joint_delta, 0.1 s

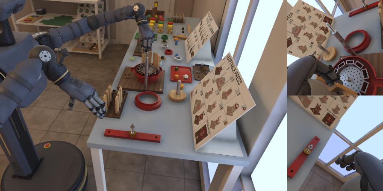R joints 98 61 -63 120 79 -98 55, 478 -247 203, 0 0 -100, 100 0 0, 96, tips 15 -12 123, 21 106 124, 4 106 125, -13 107 122, -28 104 102. L joints 103 55 -82 67 113 -81 -39, 608 349 180, 0 0 -100, -59 80 0, 5, tips 15 -36 125, 24 -57 125, 7 -56 125, -10 -43 56, -22 -42 51. Torso joints 579. Base. Camera 730 -795 689, -8 81 -59, 99 13 4

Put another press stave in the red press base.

L497500501499502498495495t500488496i499505498m499506497r500500500l500500500 B500500500
